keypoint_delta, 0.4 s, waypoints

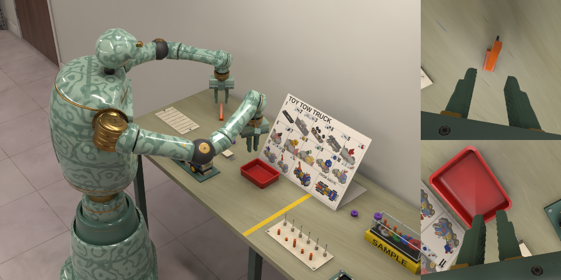R 159 1259 1698, 0 100 -1, -95 0 -33, 14. L 46 1311 2137, 0 100 0, 100 0 -2, 34. Base. Camera 1410, 0 58 81, 100 0 0

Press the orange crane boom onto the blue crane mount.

R500500500 L501550493499499499499499500 B500500500
